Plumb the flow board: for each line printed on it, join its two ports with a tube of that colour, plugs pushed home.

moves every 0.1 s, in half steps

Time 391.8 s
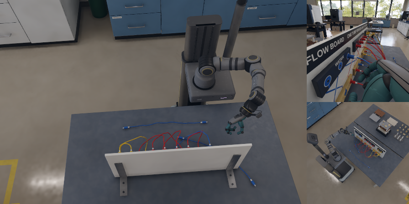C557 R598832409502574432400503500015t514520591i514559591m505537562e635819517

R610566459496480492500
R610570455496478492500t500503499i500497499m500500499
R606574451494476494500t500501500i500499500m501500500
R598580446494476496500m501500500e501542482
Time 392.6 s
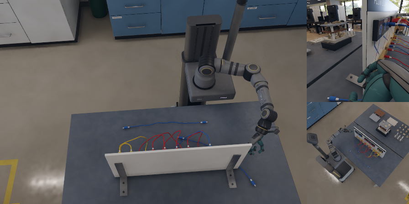C557 R628858391522569431403505474013t514521591i514557591m505537563e636831511

R519614421494472504500
R503612420494472506500
R491608420496474506500
R485596429496480504500
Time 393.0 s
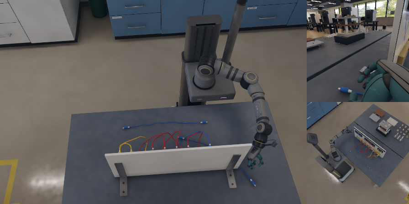C557 R629876379529569434408501461013t514521591i514557591m505537563e632839501

R485578441498486502500
R488552460
hold
hold
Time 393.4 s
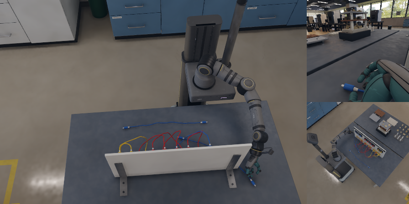C557 R628884373532569435410500457013t514521591i514557591m505537563e627843494

R496502498500498500500
hold
hold
hold
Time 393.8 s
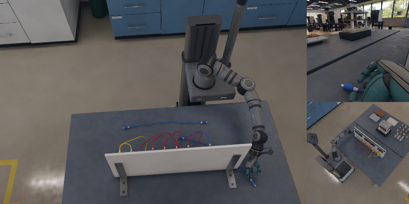C557 R628884373532569435410500456013t514521591i514557591m505537563e627843494

R495504486498498500500
R491512472
R488518462
R486522461500498500500
